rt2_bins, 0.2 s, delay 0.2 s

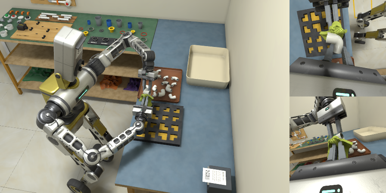R 394 208 187, -26 96 10, 97 26 0, 6. L 372 268 196, 10 -38 -92, -99 6 -14, 26. Base. Camera 855 -704 1292, -31 61 -73, 90 44 -2

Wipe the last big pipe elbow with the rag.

0 118 126 128 126 127 128 245 124 122 130 127 148 175 254 128 128 128
